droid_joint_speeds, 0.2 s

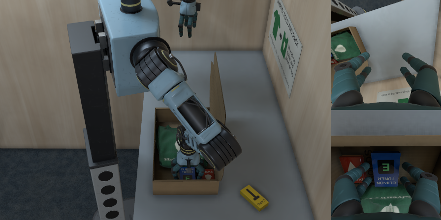R joints 42 49 -115 116 -155 60 109, 193 -176 35, 1 0 -100, -97 26 -1, 68, tips 19 -42 131, 19 42 131, -19 42 131, -19 -42 131. L joints 104 91 -105 132 -90 90 101, 343 331 358, 0 0 -100, 51 86 0, 69, tips 18 42 131, 19 -42 131, -19 -43 131, -19 43 131. Torso joints 894. Base. Camera -129 -1113 1222, 19 73 -66, 97 -26 -1

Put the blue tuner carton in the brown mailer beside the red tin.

[0.02, 0.06, 0.02, 0.13, 0.00, 0.08, 0.00, 0.47, 0.000, 0.022, 0.000, 0.000, -0.024, 0.000, 0.000, -0.030, 0.000, 0.000, 0.028, 0.000, 0.00, 0.00, 0.00, 0.00, 0.00, 0.00, 0.00, 0.39, 0.000, 0.000, 0.000, 0.000, 0.000, 0.000, 0.000, 0.000, 0.000, 0.000, 0.000, 0.000, 0.000, 0.000, 0.000, 0.00]
